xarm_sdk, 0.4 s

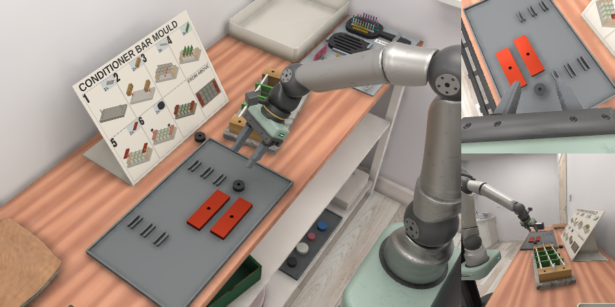R 479 110 129, 25 57 -79, 92 -40 0, 54. Camera -25 836 1062, 41 -55 -72, -80 -60 0
arm.set_servo_cartesian([479.1, 110.3, 128.6, 179.7, -38.2, 66.7])
arm.set_gripper_position(419)

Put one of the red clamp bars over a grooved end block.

arm.set_servo_cartesian([442.8, 186.4, 82.8, 179.8, -37.8, 86.8])
